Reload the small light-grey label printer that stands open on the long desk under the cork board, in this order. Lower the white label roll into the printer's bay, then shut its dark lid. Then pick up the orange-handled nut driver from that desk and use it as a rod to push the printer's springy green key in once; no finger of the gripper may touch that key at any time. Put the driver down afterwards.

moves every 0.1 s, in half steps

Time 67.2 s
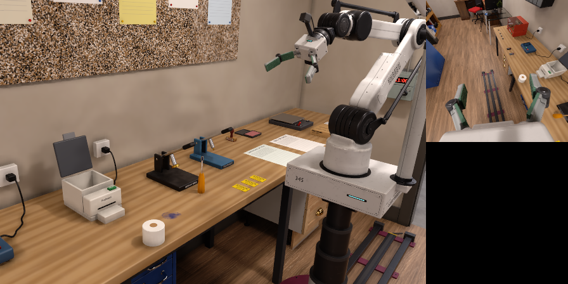C519 R554539521436556447433492573126e695511633

hold
B504500500
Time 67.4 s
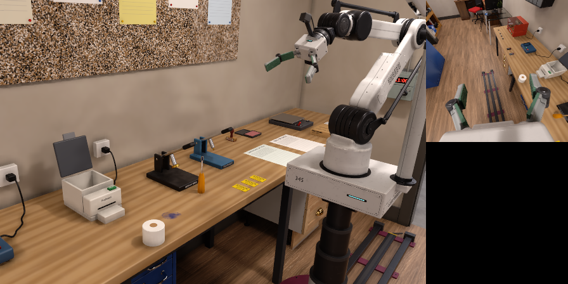C519 R554539521436556447433492573126e695511633

B513500500
B527500500
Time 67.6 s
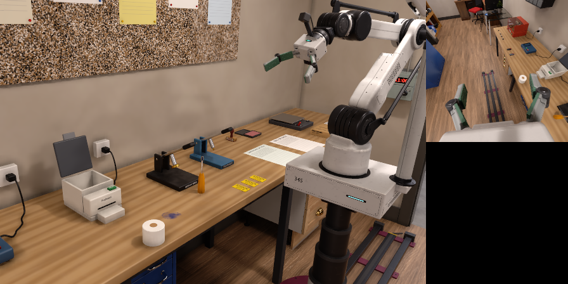C519 R553539519436555447433492573126e693511632

B540500500
B551500500
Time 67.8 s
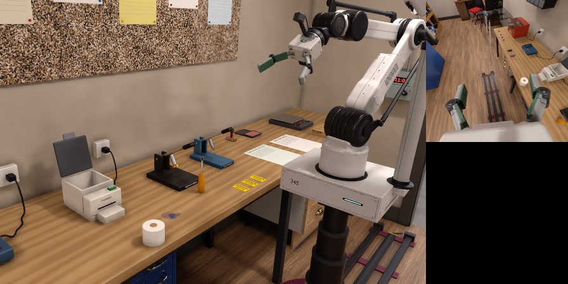C519 R546539512436555447433492573126e689511626

B558501500
B563501500
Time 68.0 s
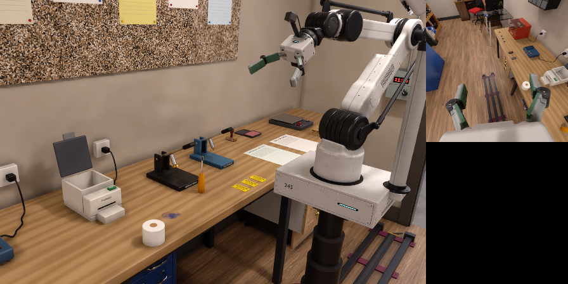C519 R539539502436556447433492573126e681511616

B565500500
B563500500
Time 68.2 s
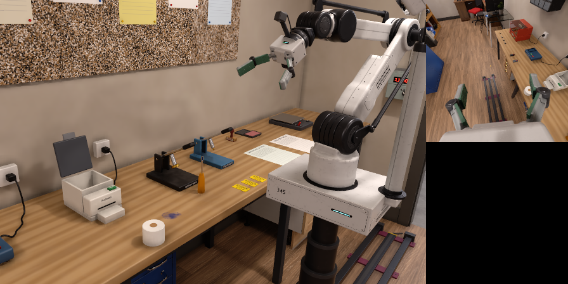C519 R529539491436556447433492574126e672511606

B558500500
B551500500
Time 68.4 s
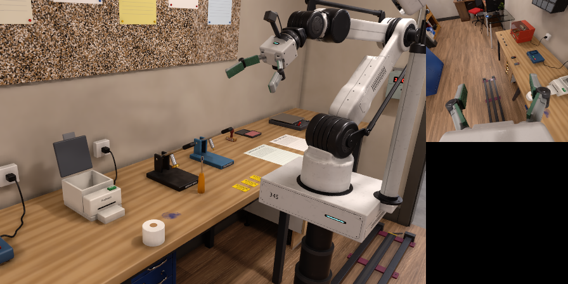C519 R522539481436556447433492574126e664511596

B541501500
B529501500
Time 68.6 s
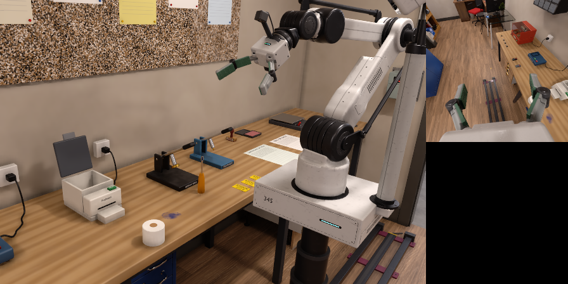C519 R517539475436556447433492573126e658511588

B516500500
hold
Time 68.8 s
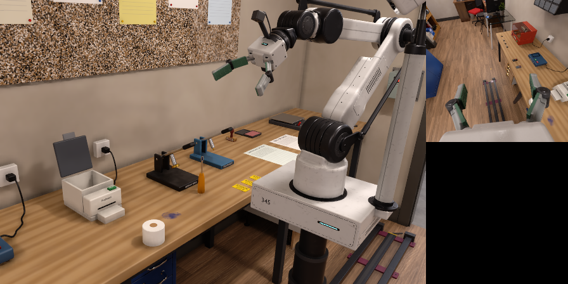C519 R515539473436556447433492574126e656511585

hold
hold
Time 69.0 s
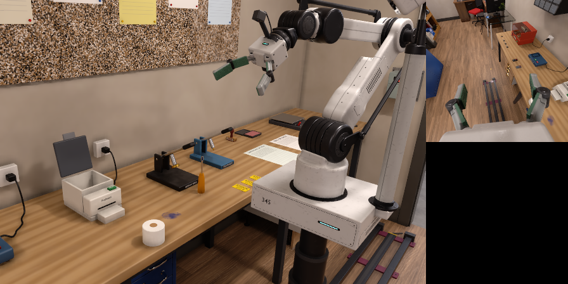C519 R516539473436556447433492574126e656511585

hold
hold
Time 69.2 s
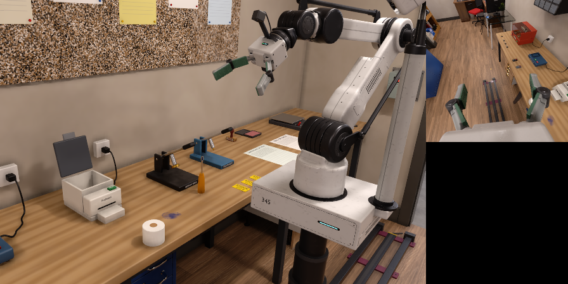C519 R515539473436556447433492573126e656511586

hold
hold
R506502484503494503500
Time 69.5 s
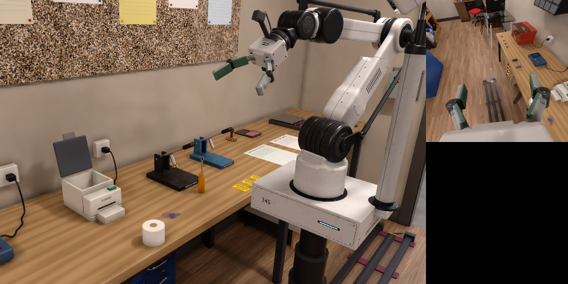C519 R515539473436556447433492574126e656511585

R513502465507486504500
R520504442513474509500
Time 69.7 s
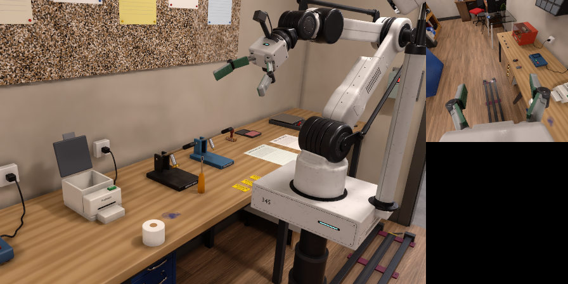C519 R516539472436556447431490572126e654511586

R527506422517466510500
R534508409520460513500
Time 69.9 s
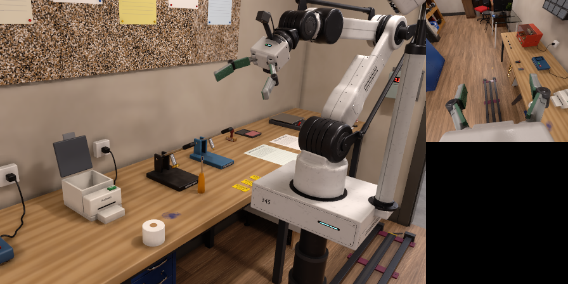C519 R517540468438556445427487568126e650509587

R538510405522456515500
R541510402521454516500
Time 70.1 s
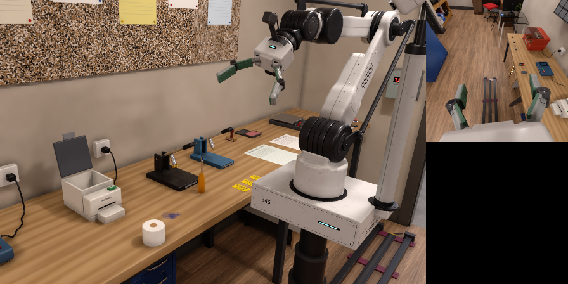C519 R520541459443558441420479556126e644506588

R542510400521454519500
R543512402521454519500
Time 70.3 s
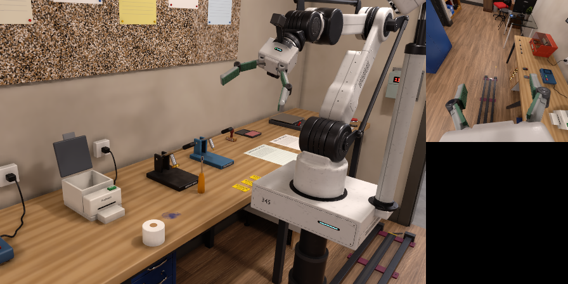C519 R523541451448558438415472545126e638502588

R545514403521456519500
R545516406521456519500
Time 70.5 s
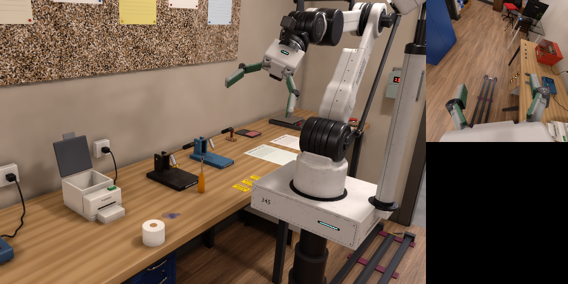C519 R526542446451559436413467536126e632499587

R545518406519456520500
R544520407519456520500
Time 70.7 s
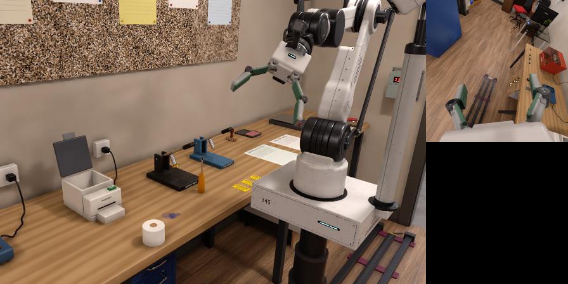C519 R530544437457561434411459520126e626496585

R541522407520456523500
R538522410520456523500
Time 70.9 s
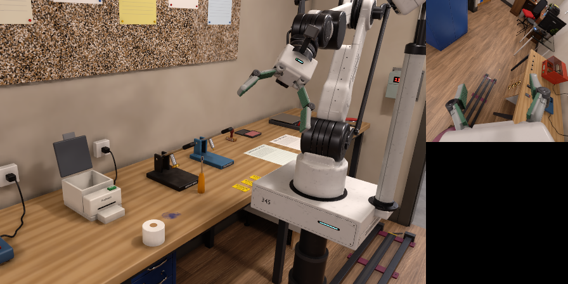C519 R533545429461562432412453508126e621493582

R535524411520458523500
R531528412520458523500
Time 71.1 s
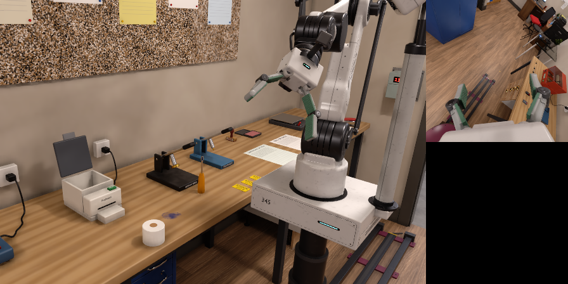C519 R535547424463563431414448498126e617490578

R527532411520458526500
R523534413520458526500
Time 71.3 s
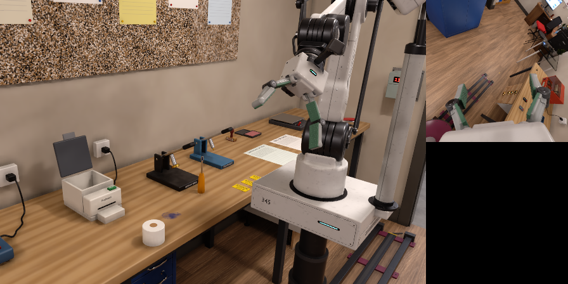C519 R538549416468565431420442483126e612488572

R517536413518460527500
R512540416520460529500
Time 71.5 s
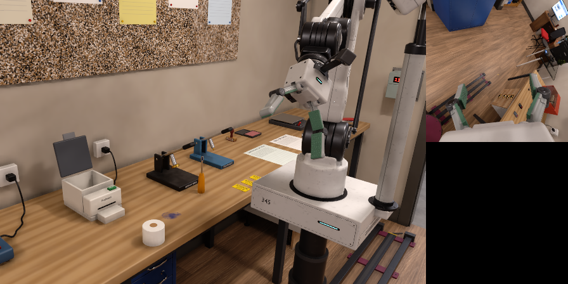C519 R539552409470566431427438472126e608485566

R507544418520460529500
R501550422520462529500
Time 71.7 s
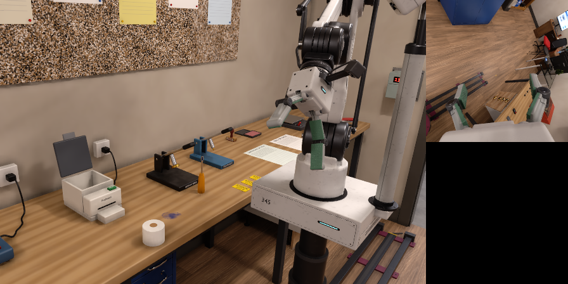C519 R540555402472567432436434461126e605484559

R491556427520462529500
R484560434520464532500
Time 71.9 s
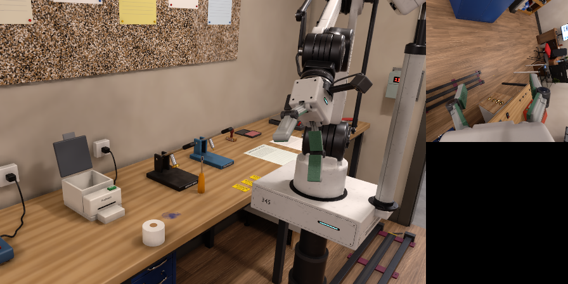C519 R540560397474569432446432451126e602482552

R476564440520464532500
R471568449520464532500
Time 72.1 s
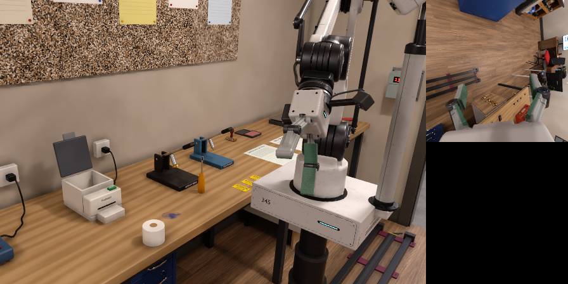C519 R538564392474570434457430443126e599481545

R463572458521464533500
R448576471523466531500
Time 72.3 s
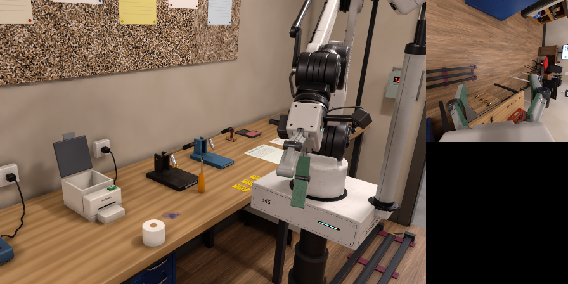C519 R535570388475572435469430435126e596481538

R431580486524468533500
R410580510524474530500
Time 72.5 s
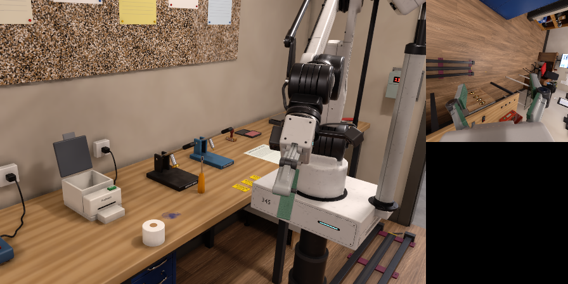C519 R531576386474573437481432429126e593481532

R394576533523480529500
R384570557522486526500
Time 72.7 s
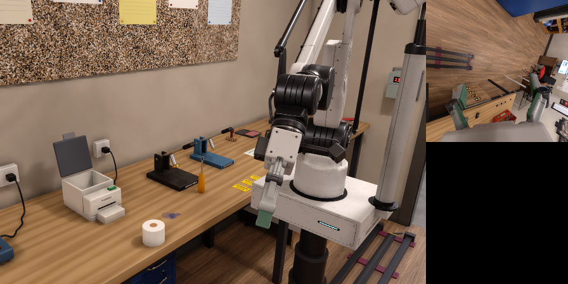C519 R523582388472575440491436424126e590482527

R385564573521490524500
R388558587521492522500
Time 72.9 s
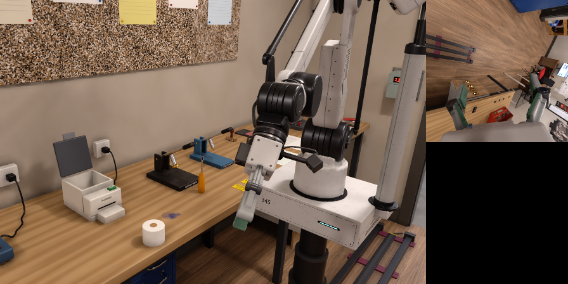C519 R514587393469576443498440420126e588482524

R394554598519492520500
R402550608521494519500
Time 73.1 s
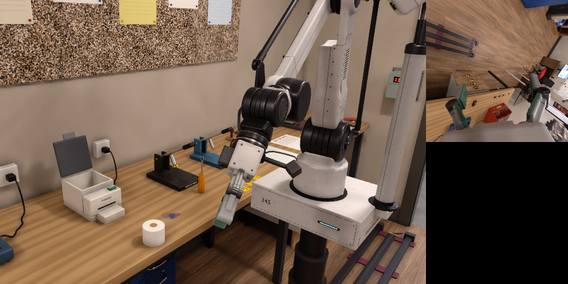C519 R506591400466577446503444417126e587482524

R406548615522494517500
R412546620521496516500
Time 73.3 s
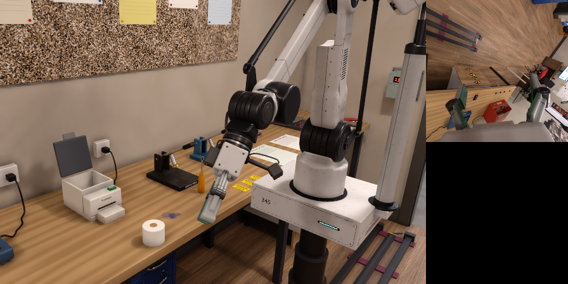C519 R498595409463578450507448415126e585483524

R415546623522498515500
R420544627520498513500
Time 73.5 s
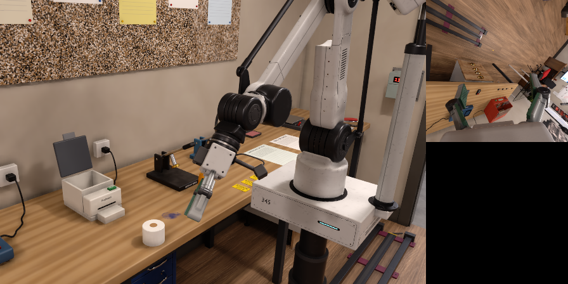C519 R493598416462579452509452413126e584483525

R424542628520498513500
R428540632522498512500
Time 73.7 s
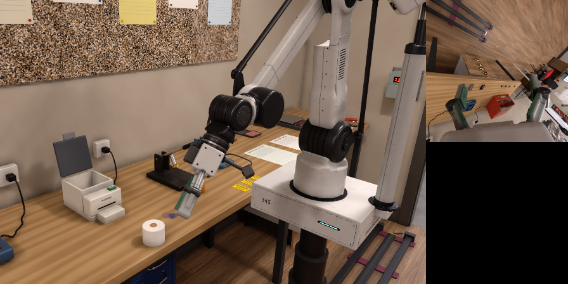C519 R486602428459580457512458410126e583483526

R434540635520500510500
R440538637522500509500
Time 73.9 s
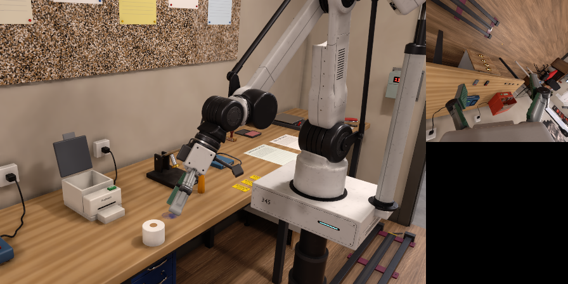C519 R481605438457581461514463408126e583483527

R443538640520502508500
R449536643520502508500
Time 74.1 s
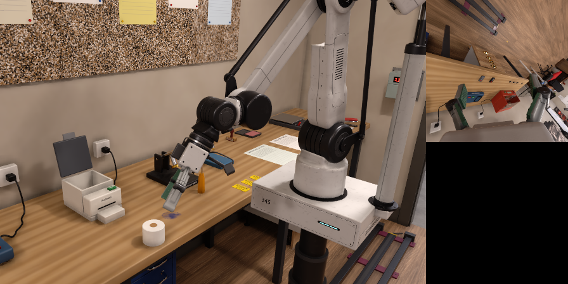C519 R476608449455582465515468406126e582483528

R453536644520502508500
R459534646522502506500
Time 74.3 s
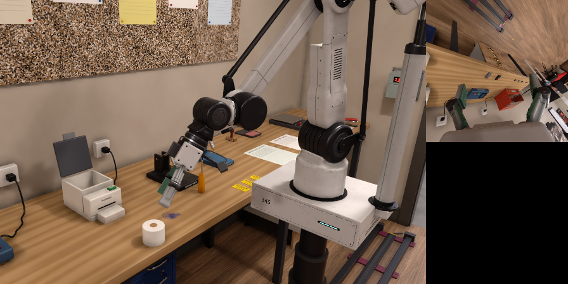C519 R472611460453583469515473405126e581483529

R465532649520502505500
R470532649520504505500
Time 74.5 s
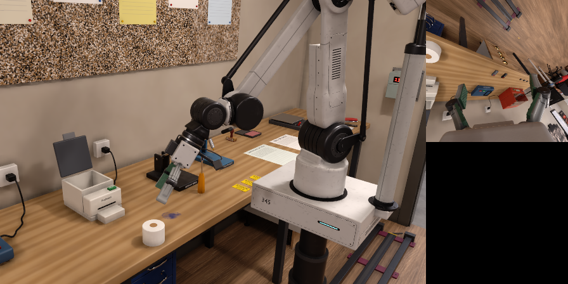C519 R469614471452584473516478404126e580483530

R476530651519504503500
R483530652520506502500
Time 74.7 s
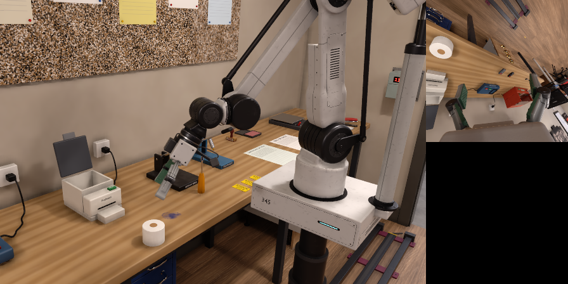C519 R467616483451584478515483403126e580483531

R489530652520506502500
R494530652520506499500
